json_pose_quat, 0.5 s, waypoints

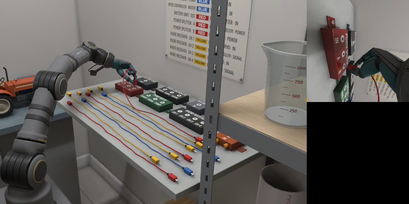R 588 218 62, 25 -68 -69, 97 22 13, 2, tips 14 29 104, 13 49 105, 6 37 54. Base. Camera -134 -864 511, 56 73 -39, 80 -61 0
{"arm": {"position": [0.588, 0.218, 0.062], "rotation": [0.343, 0.594, 0.700, -0.197], "gripper": 0.002, "thumb": [0.014, 0.029, 0.104], "index": [0.013, 0.049, 0.105], "middle": [0.006, 0.037, 0.054]}, "base": [0.000, 0.000, 0.000]}

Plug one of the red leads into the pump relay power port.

{"arm": {"position": [0.586, 0.219, 0.058], "rotation": [0.344, 0.594, 0.700, -0.198], "gripper": 0.000, "thumb": [0.014, 0.040, 0.101], "index": [0.015, 0.037, 0.101], "middle": [0.006, 0.038, 0.053]}}
